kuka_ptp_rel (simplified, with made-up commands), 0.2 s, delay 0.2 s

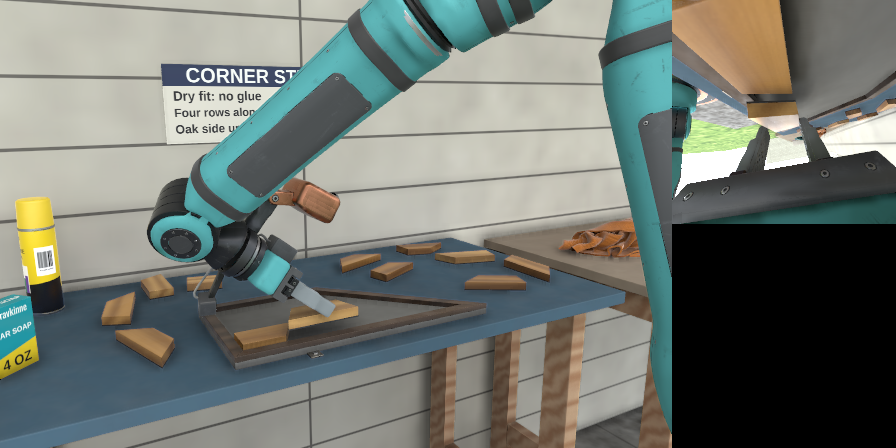R joints -60 10 117 -37 92 142, 431 367 57, 26 -74 -62, 94 34 0, 42. Camera -312 429 325, 97 -12 -20, -12 -99 -1

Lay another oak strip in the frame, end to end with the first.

PTP_REL {A1 -0.07, A2 0.15, A3 0.19, A4 0.05, A5 -0.24, A6 0.25}
GRIP(29.7)
